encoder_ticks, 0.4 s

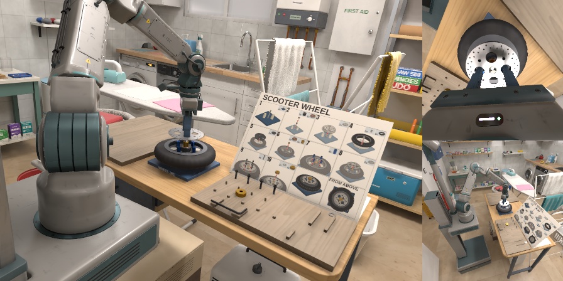R joints -48 39 -55 107 38 55 27, 540 69 126, 0 0 -100, 77 63 0, 45. Torso joints 551. Base. Camera -304 -491 482, 82 45 -35, 51 -85 10
1498,2487,1427,3262,2480,2678,2358,45,551,0,0,2048

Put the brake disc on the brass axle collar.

1498,2548,1427,3215,2450,2723,2404,35,551,0,0,2048
